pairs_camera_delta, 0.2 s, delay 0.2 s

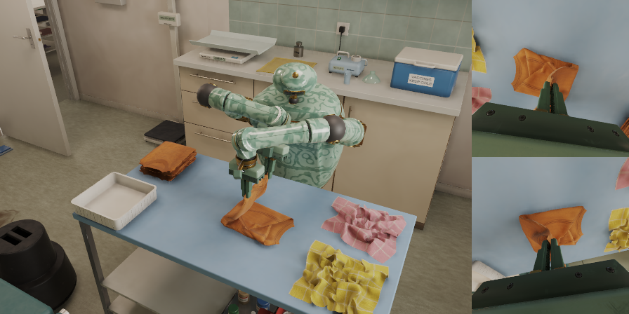R 115 65 1492, -14 95 29, 84 27 -47, 5. L 36 124 1397, 2 85 53, -84 -28 47, 4. Base. Camera 1001, -2 -85 -52

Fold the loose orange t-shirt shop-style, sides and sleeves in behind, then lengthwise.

R: position x=+14 y=+18 z=-4 rotation rx=+0.3 ry=+0.6 rz=+1.9 grip=+2 | L: position x=+12 y=+17 z=-2 rotation rx=+0.6 ry=-0.4 rz=+1.9 grip=-4 | base forward=+0 left=+0 turn_left=+0.0
